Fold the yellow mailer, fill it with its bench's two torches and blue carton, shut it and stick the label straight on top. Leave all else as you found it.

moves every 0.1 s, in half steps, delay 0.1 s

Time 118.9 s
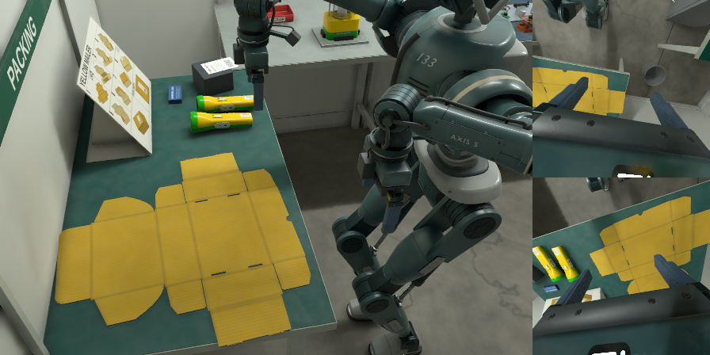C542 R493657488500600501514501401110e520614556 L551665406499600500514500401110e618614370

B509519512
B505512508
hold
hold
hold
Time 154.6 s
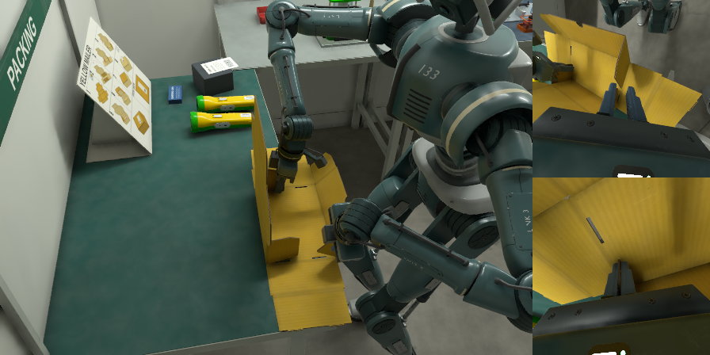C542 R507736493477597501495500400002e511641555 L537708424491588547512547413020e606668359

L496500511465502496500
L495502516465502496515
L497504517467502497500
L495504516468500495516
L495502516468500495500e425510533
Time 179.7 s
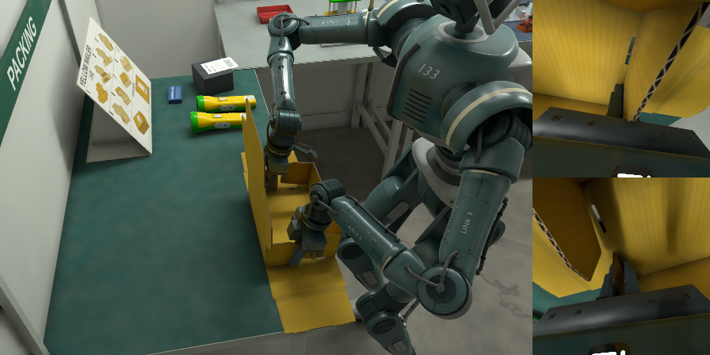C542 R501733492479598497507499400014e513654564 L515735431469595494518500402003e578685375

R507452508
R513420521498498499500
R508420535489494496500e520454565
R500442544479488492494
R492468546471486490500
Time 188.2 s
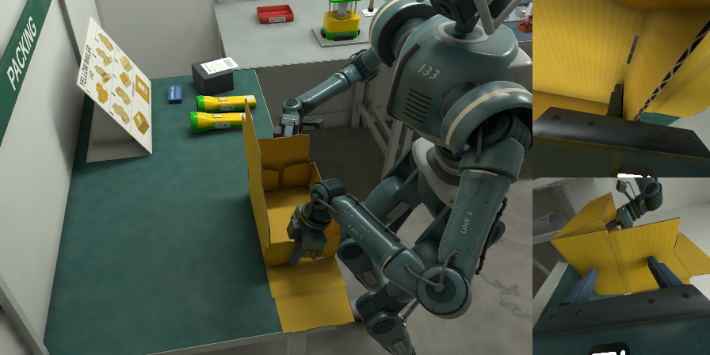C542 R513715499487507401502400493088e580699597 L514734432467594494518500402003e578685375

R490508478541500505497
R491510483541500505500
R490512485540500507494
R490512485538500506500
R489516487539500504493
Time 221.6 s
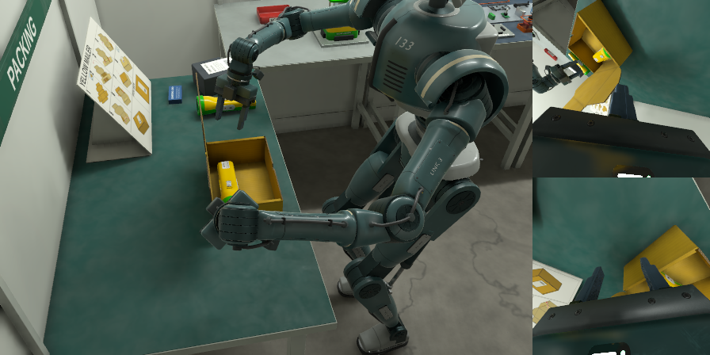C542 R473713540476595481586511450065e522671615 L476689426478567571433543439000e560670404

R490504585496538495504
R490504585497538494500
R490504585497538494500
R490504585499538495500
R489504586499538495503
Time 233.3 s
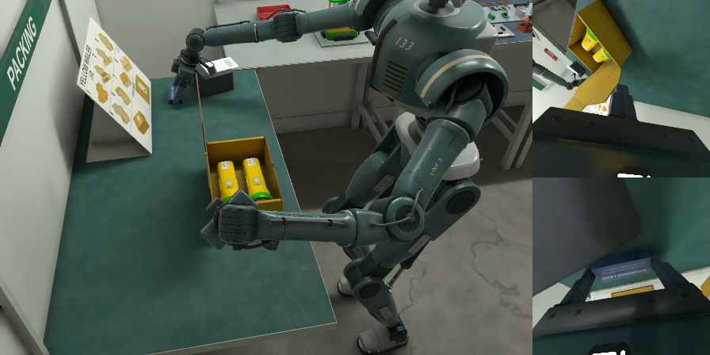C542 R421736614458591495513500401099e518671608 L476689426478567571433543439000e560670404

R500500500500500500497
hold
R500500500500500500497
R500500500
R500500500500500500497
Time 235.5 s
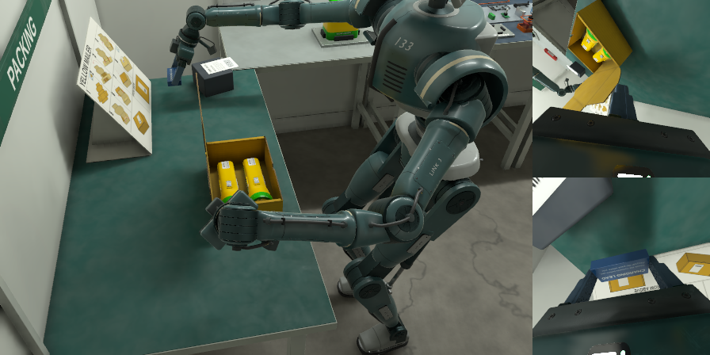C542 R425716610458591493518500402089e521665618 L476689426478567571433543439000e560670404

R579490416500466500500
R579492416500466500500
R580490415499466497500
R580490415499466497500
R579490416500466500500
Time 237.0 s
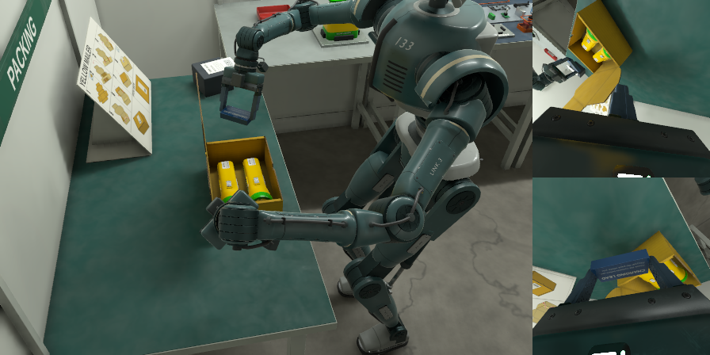C542 R480710543482591462591500459089e531670627 L476689426478567571433543439000e560670404

R510500420500462500500
R505500420500462500500
R502498420500464500500
R500500421500464500500
R499502423499462502500
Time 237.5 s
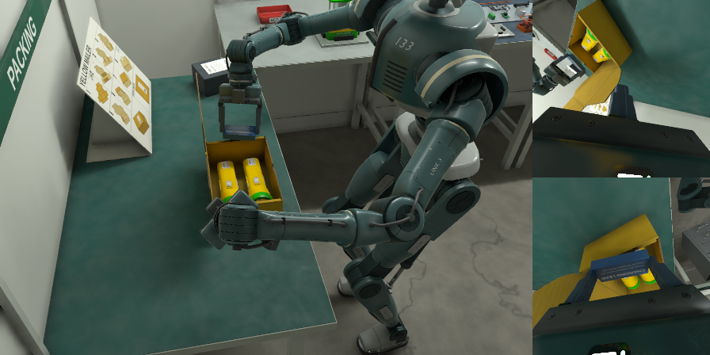C542 R482710524496591458599500489089e520674611 L476689426478567571433542439000e560670404

R499508426499464502500
R501528443500474500500
R500550465500486500500
R498564483500494500500
R501564491500498500510e508518493
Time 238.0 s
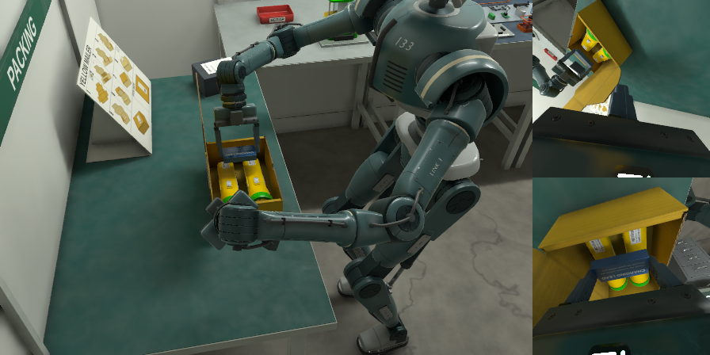C542 R482715507507591459599500516089e515676595 L476689426478567571433543439000e560670404

R502544497500500500509
R500516500
hold
hold
hold
R497458521499500502492 L500496504496504507510
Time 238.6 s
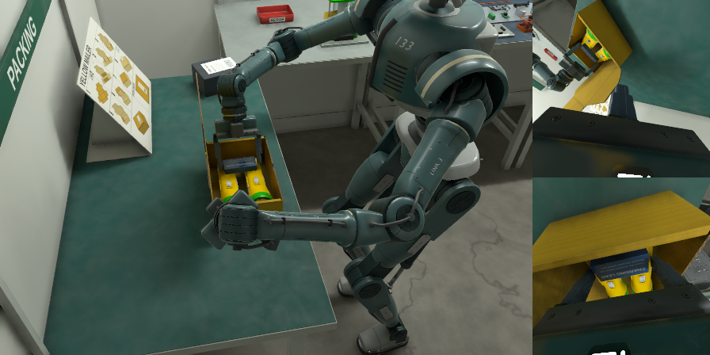C542 R482724506508591459599500517098e516679593 L476689426478567571433543439000e560670404

R494420545497502501483 L498492511492508514513
R494412570491508499500 L499488513492510518500
R497430584486512501491 L499488513493510517511
R498442594481516501500 L497490512491508516500
R496446595478516501491 L497488512490508517506
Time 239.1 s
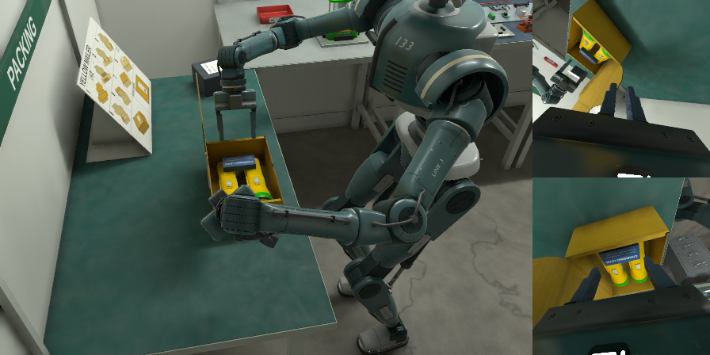C542 R481709519504588453599501512072e518674607 L476687428475568569425531442020e561670404

R481444588477518500500 L499490513492510518500
R465436577475520499491 L499490513493510517507
R440432555475520499500 L496492514493510517500
R422434531477518500491 L496492514493510517506
R409456500481514501500 L496492514492510518500
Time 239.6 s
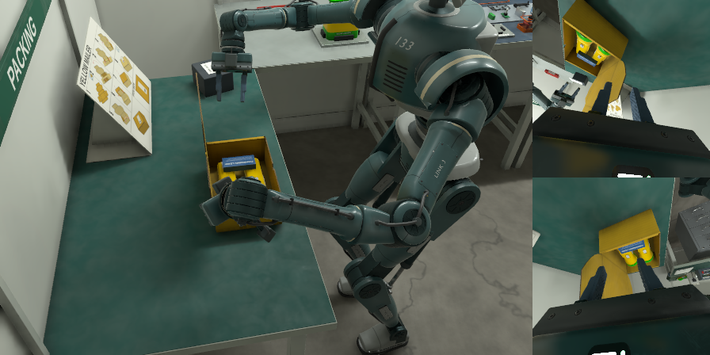C542 R473692541494576435600502494055e529669626 L476684432470569566416514447034e563671403

R413482479488510500500e458496453 L494494518491508516507
R443498478 L490506524493506512500
L487518530496506511500
R498502499 L492514521
hold
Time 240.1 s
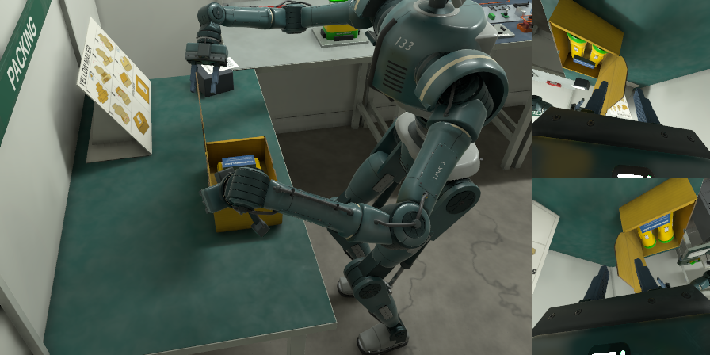C542 R456686539489569429599501486046e523668618 L474684437466569563412500452047e563673404

hold
R500502500
hold
hold
L499498497
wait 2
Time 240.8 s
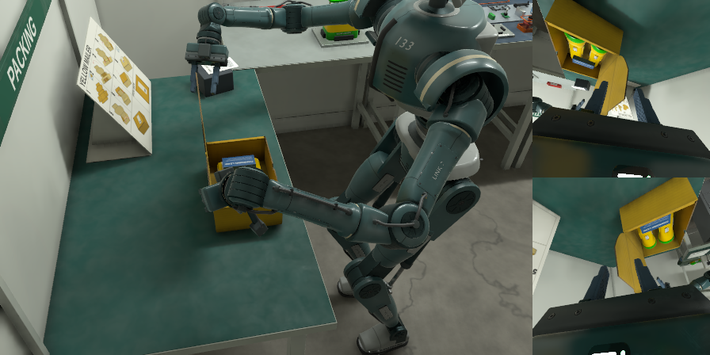C542 R456687539489570429599502486046e523668618 L473685438465569563412498453047e563674404

hold
R497514485 L493514512
R495528469 L485530526
R494536462498500499500 L479538532500502500500
R496530467497502501492 L483532529500502500492
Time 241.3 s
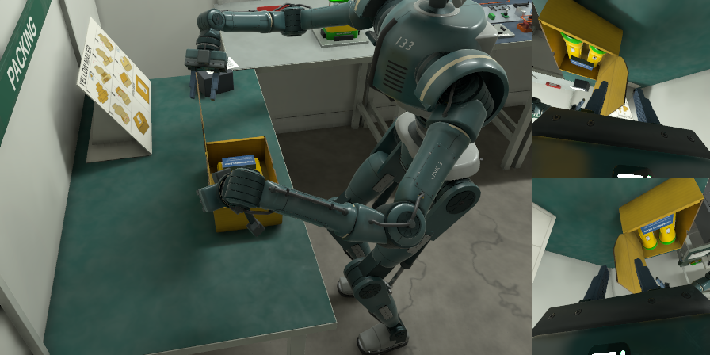C542 R456690536489570429599502486046e522670616 L472688441465569563412498453047e562675406

R505520480499506502500 L495518520500494500500
R512508491500512500492 L509508512500488500500
R517500498500516500492 L517502507500486500492
R519500499500514500492 L517500507500486500500
R517502498500514500492 L517498507500486500492
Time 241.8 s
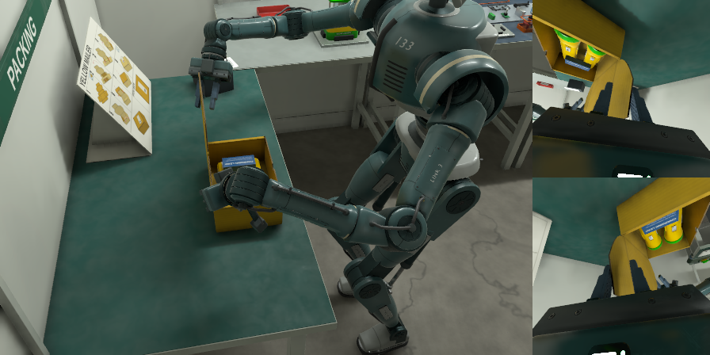C542 R458694531482569430597502477026e523673616 L472693446461569561415498447031e564678406

R517500498500514500492 L517500507500486500500
R520500498500514500492 L517500507500486500492
R520500498500516500492 L517500507500484500500
R517500494498524499494 L517500510500476500494
R516500493498532499496 L515500514502468501500
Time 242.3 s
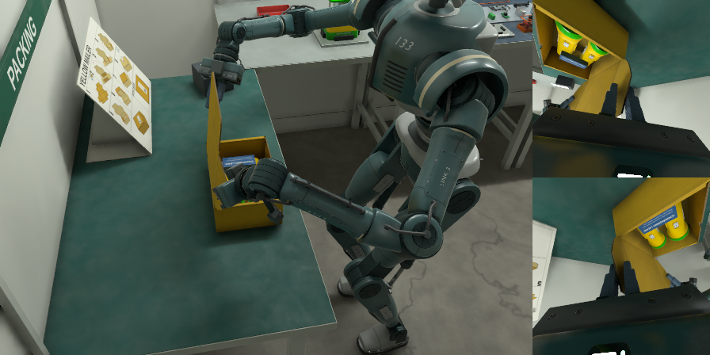C542 R462694531474569432594502466011e527673621 L475693447453569555423498436015e571680403

R516500493498538499497 L513500514502462501497
R514500492500540500500 L510500515502462501500
R511502493501540498497 L507502511500460500497
R511504493499540497500 L508502514501460498500
R511504493497542498500 L506502510501458498500
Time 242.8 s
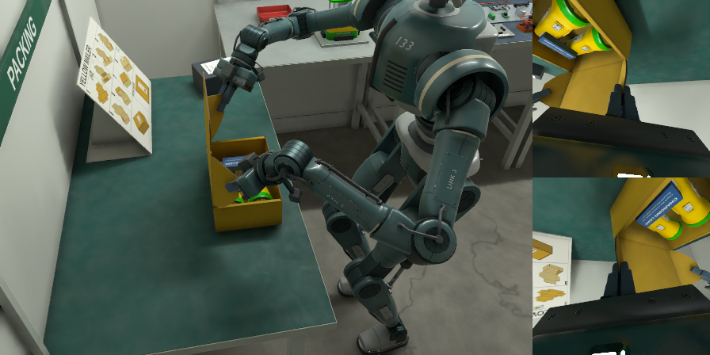C542 R467694528452569446576502435002e529675622 L479692452436568536450498414003e577682402

R512504491498542499500 L506504510500458500500
R514508492497538505500 L510508511500460504500
R517512494496534511500 L513510510500464512500
R518514492494534515500 L515512511500466516500
R517516491492534514500 L513514510502466517500
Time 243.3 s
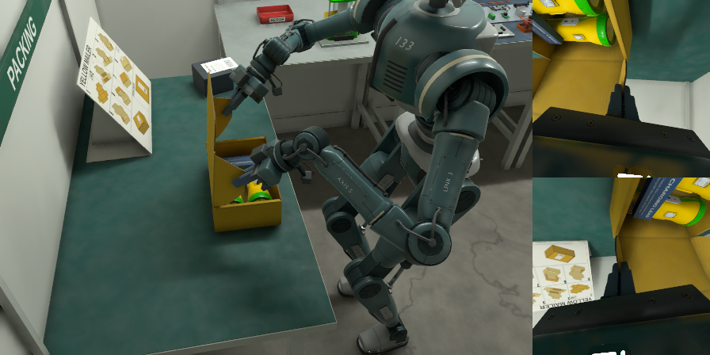C542 R471694525433564462553504415002e528682615 L482693456424564515478497403003e578688406

R515516490492534514500 L512514512502464517500e508540535
R514516492489532515500 L512514512502466517500e506542541
R512518491489532515500 L509514512504466516500e507546548
R512518491487532514500 L507514511506466517500
R511518490487532514500e512534451 L507514511506466517500
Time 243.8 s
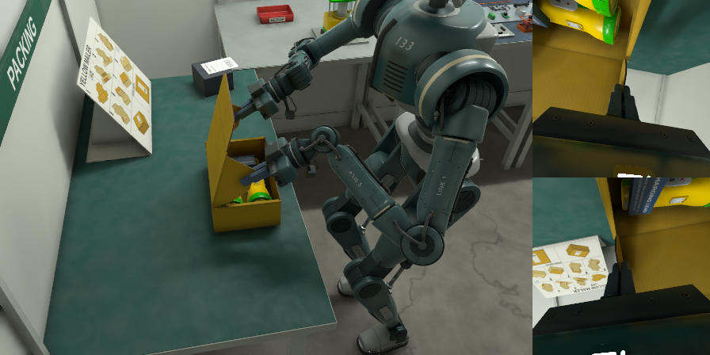C542 R476697522414547481522502403002e531694604 L485696461413548490511499401003e581700416

R512520491486532515500e515532455 L507514511508468518500
R512524495487522518500 L509518508503478523500
R513528501490512524500 L512522503500488528500
R513532505492504530500 L515526497496496530500
R514534508495500532500 L515528495493500533500
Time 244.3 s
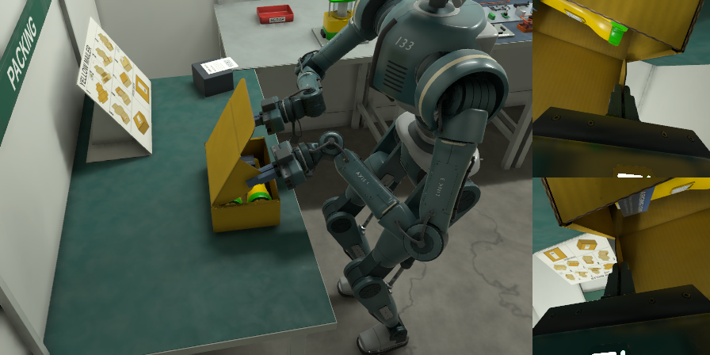C542 R480702520404526493505494400002e536701596 L488701464407527475528507404003e588709426

R510536511497498533500 L513532494490502533500e548500489
R510536511500496532500 L511530493489504531500
R504524509501498519500 L506520494493502517500
R500514507 L502510497498500503500
L500504496501498498500
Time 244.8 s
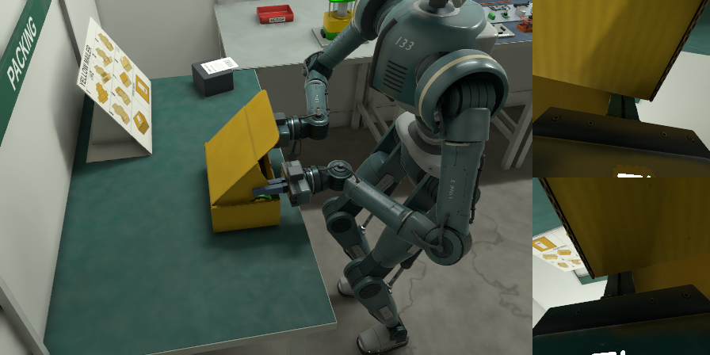C542 R482708521401501488512495401002e543704602 L491707463402501478522505403003e600709424

hold
L500504496501498498510
L504504498501498498506
L511504502501498498509
L514502504501498498500
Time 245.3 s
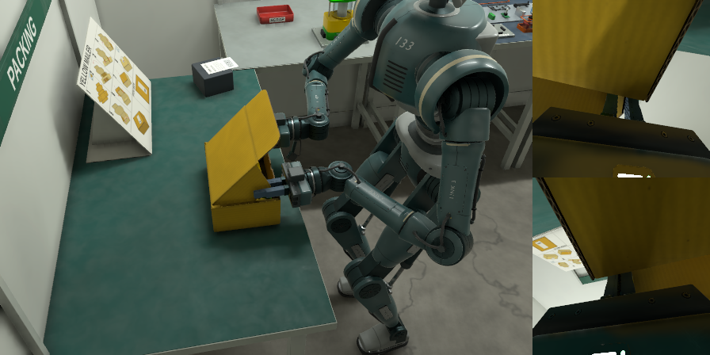C542 R482708521401501489511494401002e543704602 L492707463403501478522506403008e600709423

L519500504501500498511
L540494503500506496500
L558490497498514492500
L537486480495522485500
L502480462494530483503
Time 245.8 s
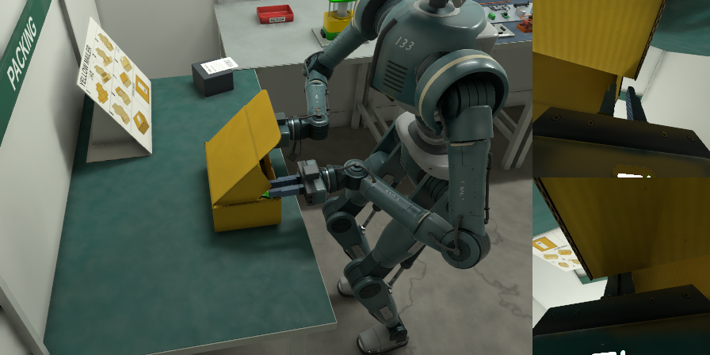C542 R482708521401501489511494401002e543704602 L502706463401506484516504401018e607706419

L480476451494532483500
L478472446492532482500
L481470449493530480500
L479464448492528482500
L479462453490526481500
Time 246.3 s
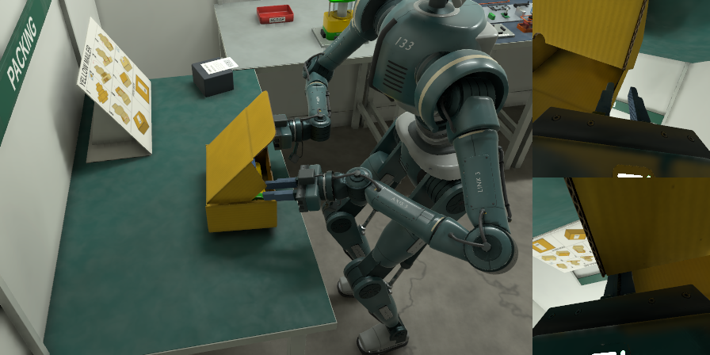C542 R483707518401501488512493401002e543705600 L498700456404524518482500402027e605682396

L481458454489522482500
L481458454490516485510
R497508512 L493466484496522486507
L491470495495522488506
L490472497497520489500
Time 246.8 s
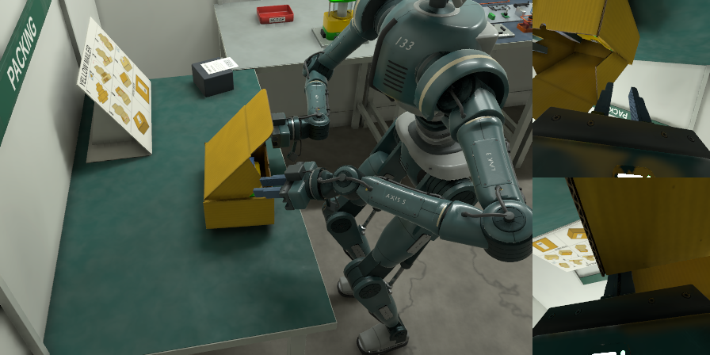C542 R482708521401501489511493401002e543704602 L495691450414538535462498408029e602658387

L490474497498520487500
L492476498497520489500e486470496
L494474499495520488500
L494470499495524485500
L495466501494530483506
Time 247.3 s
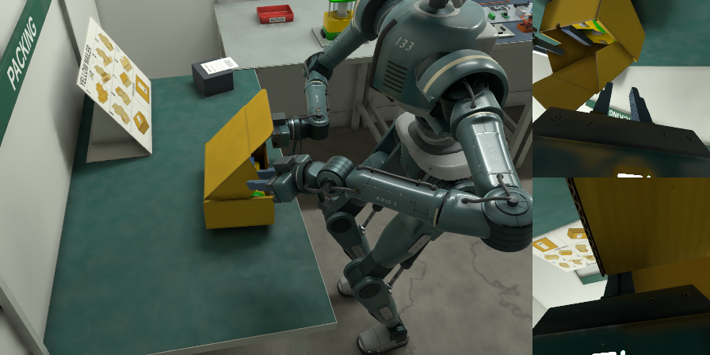C542 R482708521401501489511493401002e543704602 L493684449428549549444500417031e599649386

L494460506491532483500
L495458516488532484504
L498460527480530486500
L502464536474528489505
L503466543470526492500
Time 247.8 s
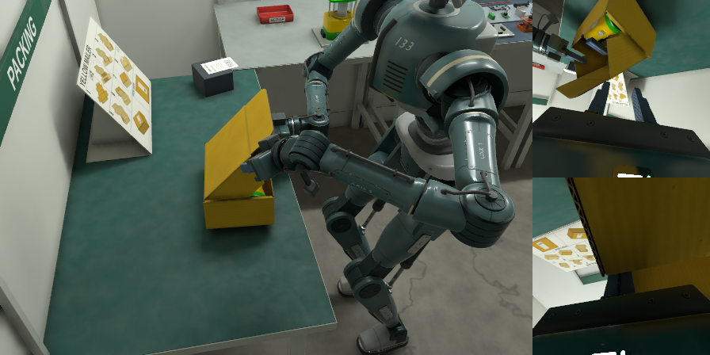C542 R482708521401501489511493401002e543704602 L492673452451565559423500436044e588648387

L502468545470524492504
L503470546469524494500e430470524
L503470546469524494504e431462531
L502472548469524494500
L499480553468524495500
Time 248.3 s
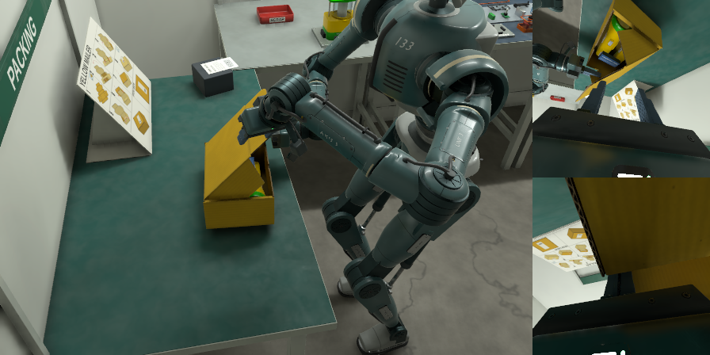C542 R482708521401501489511493401002e543704602 L493665464469583547411491456053e569642393

L494496566469522498500
L491510578468520500500
L488522584467518501500
L490528580470516503500
L506534566477512503500
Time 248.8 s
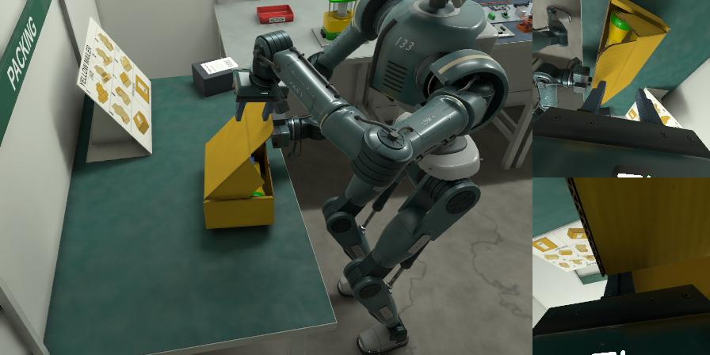C542 R482708521401501489511493401002e543704602 L491666483477594525404482478053e548634408

L519538546485508503500e474494533
L526552527493504500500e492504509
Re494498499 L525566512e500524496
L509574501e502534492
L490576497e499536497
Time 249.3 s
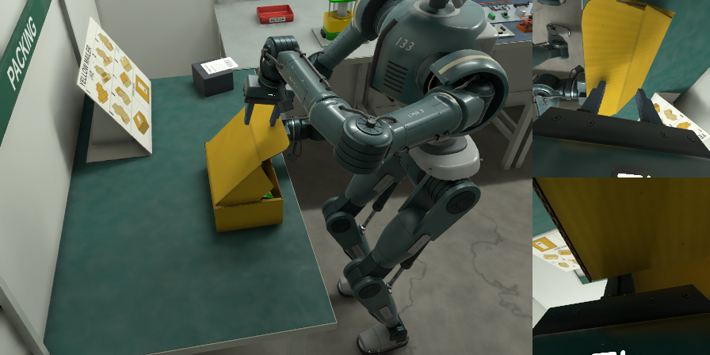C542 R483708521401500488512494401002e542704602 L496679492477596517403479485053e542634416

Re499498497 L469576494
L458566492500500504500
L465548493498500511500
L475532495498500515500
L478520494499500513500
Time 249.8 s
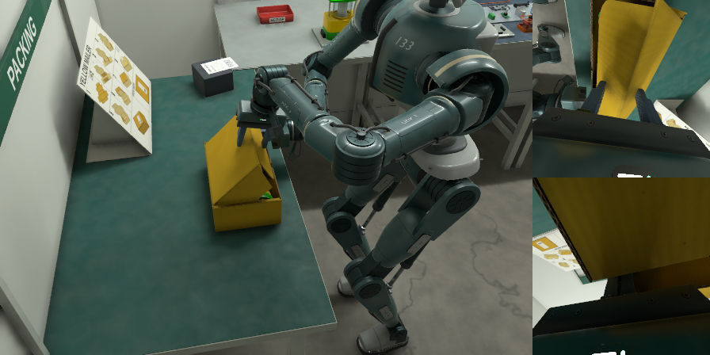C542 R482708521401501489511494401002e542703602 L490694491474595517404476485053e541641416

L481518493
L481518493500498504500
hold
hold
R503500499498500496510
R506500501498500496507 L486514496499498506500
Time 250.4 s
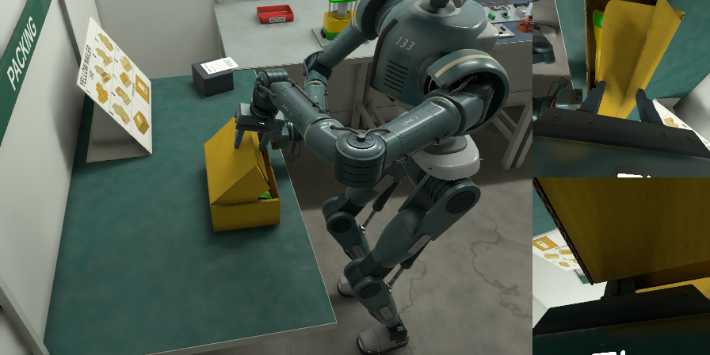C542 R482709521401500489511495401002e542703602 L488695491471594517405474486054e541643416

R512498500499500497511 L487514499
R514496499 L490512501
R521494496 L492514502500500507500
R553494501498498499500 L498526503498500520500
R586492508500498500500e531512514 L505538503496500530500
